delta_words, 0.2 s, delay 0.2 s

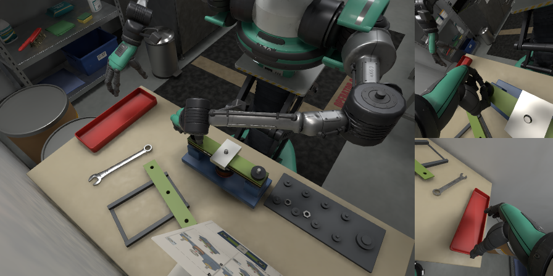R -276 586 669, 1 100 -1, -74 1 -67, 96, tips 15 -12 123, 21 106 124, 4 106 125, -13 107 122, -28 104 102. L -50 588 446, 1 100 -1, 34 -2 -94, 4, tips 18 -33 106, 19 -61 107, 7 -44 72, -10 -40 64, -21 -39 57. Base. Camera 1542, -2 80 60, 100 3 0

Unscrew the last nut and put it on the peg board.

R right 0t500500500 L right 1 up 2 near 2 ccw 47 close 4t501487494i502513493m500500495r500500496l500500497 B500500500
